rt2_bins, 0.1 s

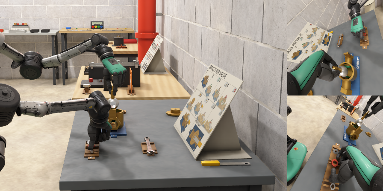R 425 -186 6, -15 5 -99, 31 95 0, 22, tips 16 21 107, 17 72 107, 6 43 74, -10 40 66, -21 39 60. L 550 62 155, 0 1 -100, -45 89 1, 2, tips 15 -34 124, 16 -57 126, 7 -45 62, -10 -43 56, -22 -41 51. Base. Camera 190 -1790 534, 25 95 -20, 97 -25 0

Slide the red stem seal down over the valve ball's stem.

0 128 128 128 128 128 128 197 128 128 128 128 128 128 128 128 128 128 128 128 128 128 128 127 127 127 129 127 127 255 128 128 128 128 128 128 128 128 128 128 128 128 128 128 128 128 128 128
